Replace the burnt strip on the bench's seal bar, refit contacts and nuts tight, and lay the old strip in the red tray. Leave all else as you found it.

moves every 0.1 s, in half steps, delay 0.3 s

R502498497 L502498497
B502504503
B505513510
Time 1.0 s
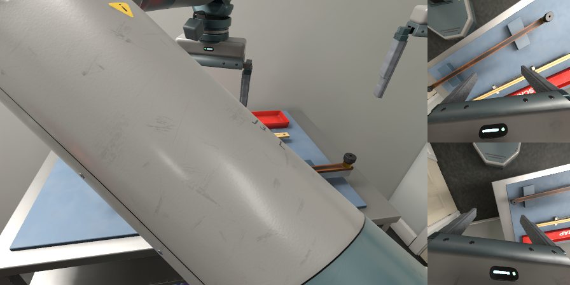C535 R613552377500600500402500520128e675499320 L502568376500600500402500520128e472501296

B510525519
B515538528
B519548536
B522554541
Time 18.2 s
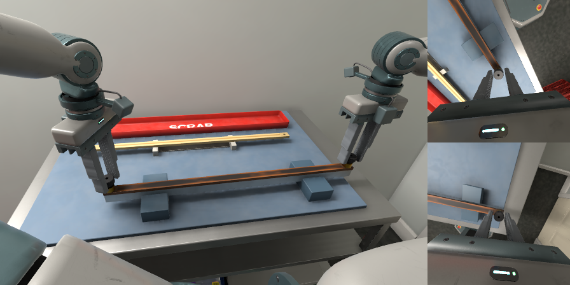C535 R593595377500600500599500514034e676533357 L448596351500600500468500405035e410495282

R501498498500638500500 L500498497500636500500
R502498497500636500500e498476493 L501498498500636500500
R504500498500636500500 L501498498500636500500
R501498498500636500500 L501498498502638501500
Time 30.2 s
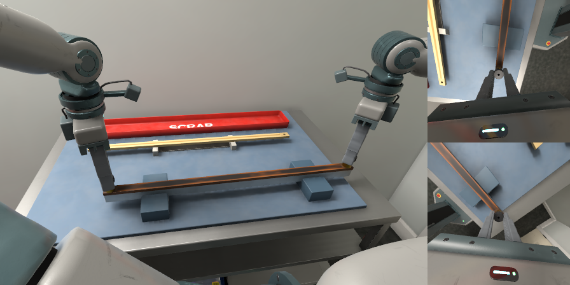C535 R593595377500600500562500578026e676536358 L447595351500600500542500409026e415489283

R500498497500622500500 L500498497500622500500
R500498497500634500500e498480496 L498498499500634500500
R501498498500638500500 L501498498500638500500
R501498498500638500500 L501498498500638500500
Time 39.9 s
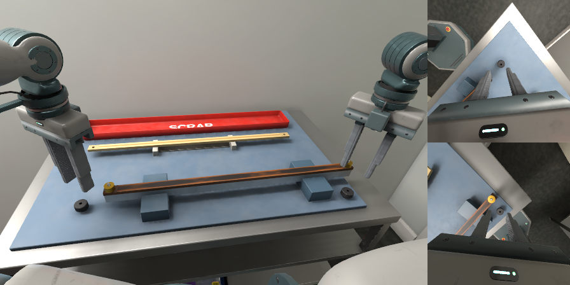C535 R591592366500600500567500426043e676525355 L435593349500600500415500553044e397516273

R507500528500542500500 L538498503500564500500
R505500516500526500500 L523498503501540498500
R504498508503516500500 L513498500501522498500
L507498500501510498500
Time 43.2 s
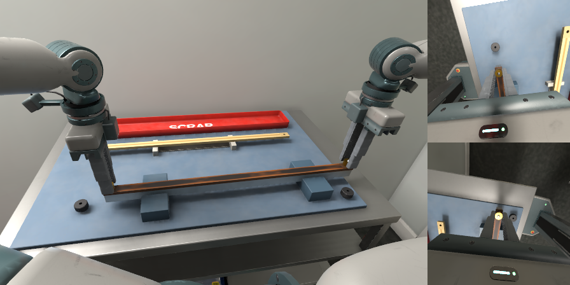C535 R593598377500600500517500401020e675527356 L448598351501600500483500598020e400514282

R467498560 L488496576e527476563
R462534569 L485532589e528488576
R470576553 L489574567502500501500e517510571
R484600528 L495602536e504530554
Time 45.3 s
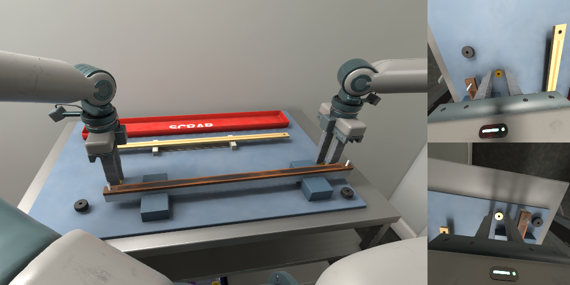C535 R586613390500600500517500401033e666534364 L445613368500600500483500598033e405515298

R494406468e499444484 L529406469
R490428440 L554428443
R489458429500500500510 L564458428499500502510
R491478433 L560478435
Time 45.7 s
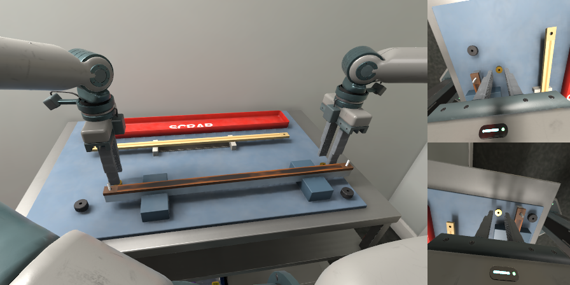C535 R586603389500600500517500401033e667530362 L445603367500600500482500598033e405511295

R494490452 L544490453
R496496472 L526496472
L512498487
hold
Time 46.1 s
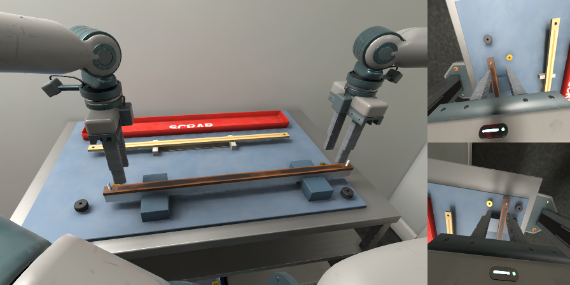C535 R584594378500600501517501401043e667523360 L454594357499600501483499598043e406506290

R501498496
hold
hold
hold
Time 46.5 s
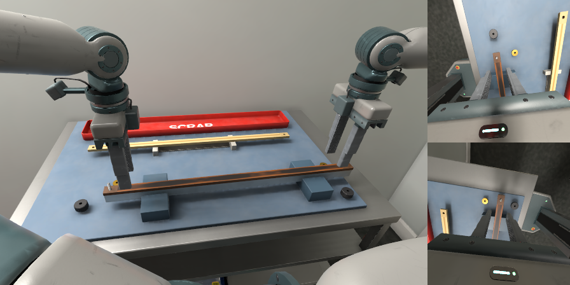C535 R583593375500600500517500401043e667522359 L458593353500600500482500598043e406505289

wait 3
R501514498 L502514497
R503530500 L502528497
R503540500 L502538497
R503538500 L501538498
R501528498 L503526500
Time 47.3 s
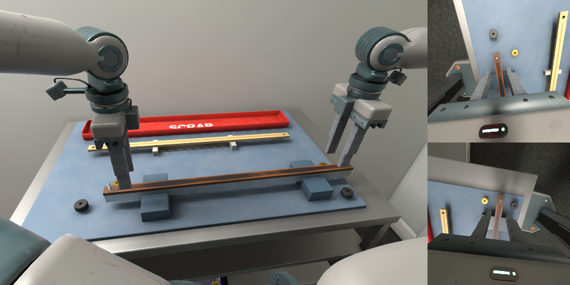C535 R583594375500600500517500401043e667522360 L458594353500600500482500598043e406505289

R501516498 L501516498
hold
hold
hold
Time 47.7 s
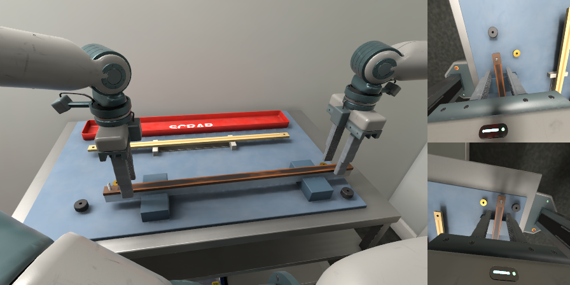C535 R583600375500600500517500401043e667526361 L458601353500600500482500598043e406507291

R502498497500500500460 L501498498500500500460
R502498497500500500460 L501498498500500500460
R501498498500500500468 L501498498500500500471
hold
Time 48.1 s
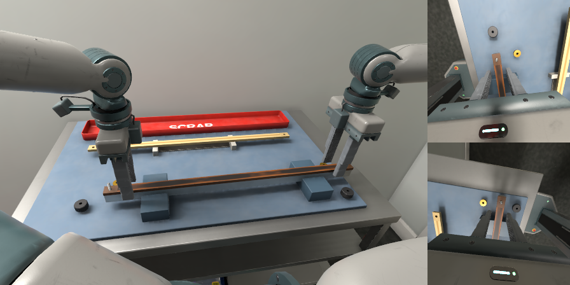C535 R583601375500600500517500401043e667527361 L458602353500600500482500598043e405508292

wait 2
R501492498e498490499 L501490498e497504500
R502482497 L501480498
R502466497 L502466497
R501454498 L501454498
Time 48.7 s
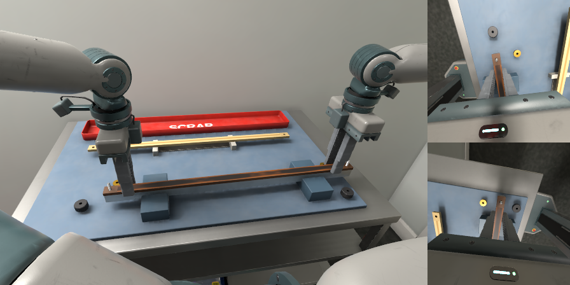C535 R583601375500600500517500401021e667527361 L458602353500600500482500598021e405508292

R497444510 L497444510503500500500
R488444526502500501500 L489442527
R472462559504500501500 L474460561504500501500
R459484587506500502500e448498526 L458484591507502500500
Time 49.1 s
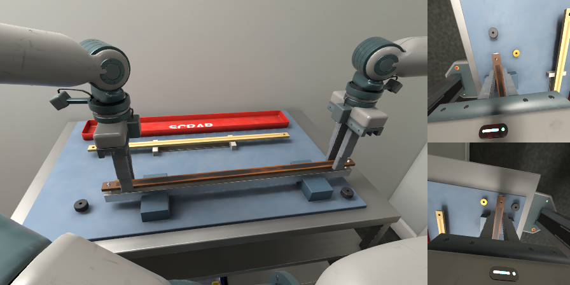C535 R583597375500600500517500401021e667523360 L458597353500600500483500598021e405507290

R451504608509500502500e436504532 L450502612509502502500
R446510614510500503500 L446508620510500503500
R447510616512500501500 L446508617512500501500
R446508614512500501500 L446506617513500502500
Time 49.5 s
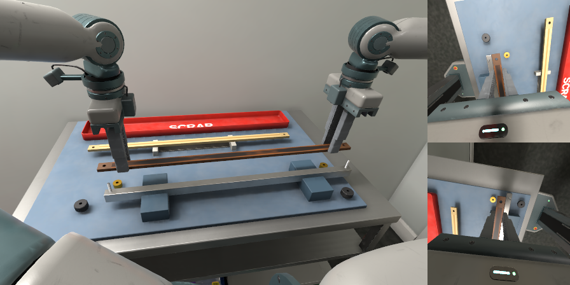C535 R579590384500600502517502401021e662521362 L454590362500600502483498599021e407504292

R447508616512500501500 L448506618513500502500
R447510616512502501500e417520530 L446508620512500504500
R447510616510502503500e412518526 L446508620510500503500
R447510616512502501500 L446508620510500503500
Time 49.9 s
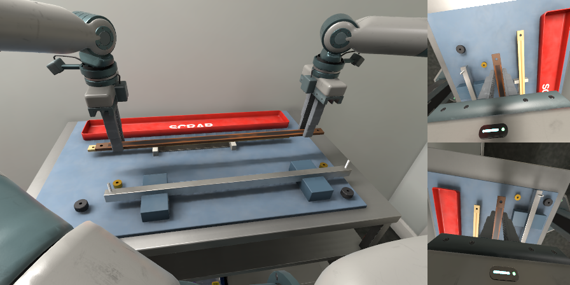C535 R570591404499600507517507402021e650523368 L444592383499600506484493598021e411506302

R447508616512502501500 L446508620512500504500
R448508614512502501500 L448508618512500504500
R448512611512502501500 L447510616512500504500
R453518605512502501500e386536511 L451516608511500506500
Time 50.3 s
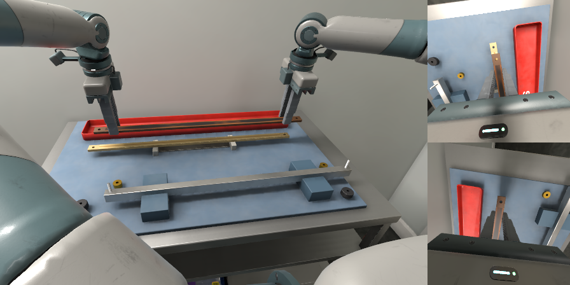C535 R560593425498599512516512402021e635526373 L435593405499599512484488598021e416509315

R465530576e407534507 L464528581509500504500
R481536545 L481536548
R493530520 L493530520
R498518506 L499516504
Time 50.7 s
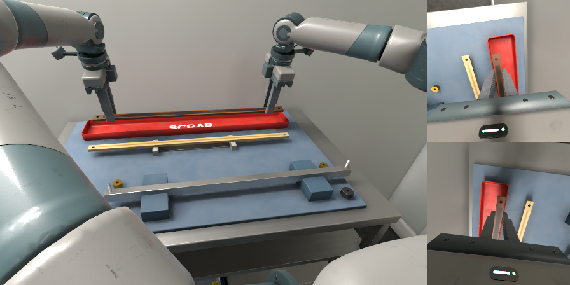C535 R551596445497599517515517403021e617532376 L425596425498599517485483597021e423516329

hold
L501500498
hold
R502498497
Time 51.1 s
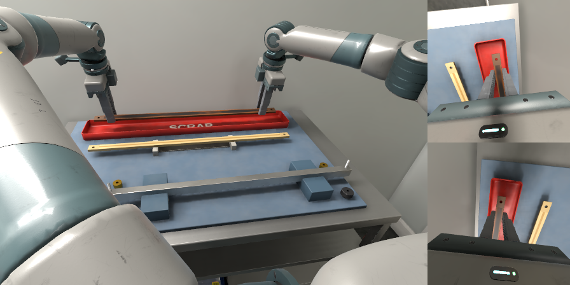C535 R548601451496598519515519403021e610536376 L423601432498598520485480597021e425521333

hold
R502500497 L502500497
R505514496 L504514498
R507532498 L507532498
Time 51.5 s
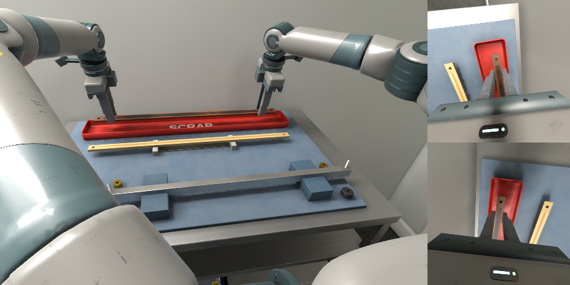C535 R548602452496598519515520403021e610536376 L422602432498598520485480597021e425521334

R508544499 L508542499
R508542499 L508542499
R507528498 L507530498
R505514496 L505516496
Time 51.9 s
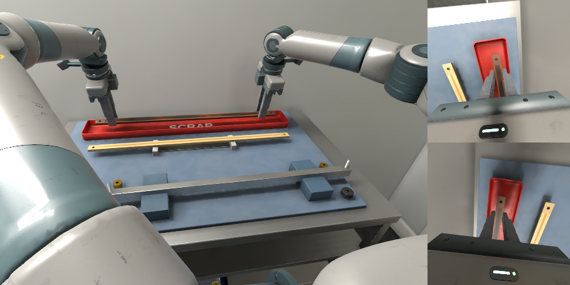C535 R549605451496598519515519403021e611537377 L423605432498598520485480597021e425522334

R502504497
hold
hold
hold
